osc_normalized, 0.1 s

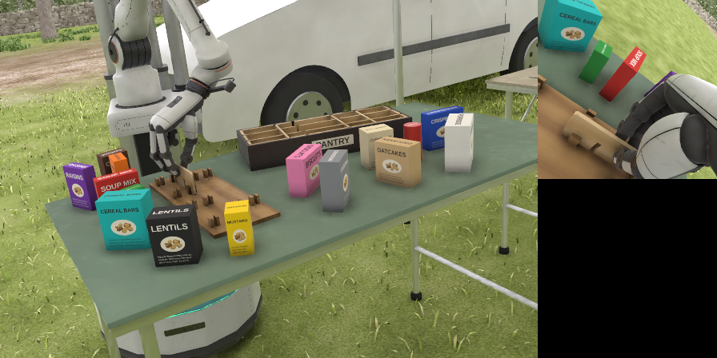R 594 75 62, 2 -7 -100, 30 -95 8, 1, tips 21 56 176, 33 78 178, 9 78 178, -14 58 84, -31 58 76. Base. Camera 1948 50 491, -92 17 -34, 23 97 -12

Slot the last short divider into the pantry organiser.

[0.001, 0.002, 0.024, 0.000, 0.000, 0.000, 1.00, 0.000, 0.000, 0.000, 0.000, 0.000, 0.000, 0.000, 0.000, 0.000, 0.000, 0.000, 0.000, 0.000, 0.000, 0.000, 0.000, 0.000, 0.000]
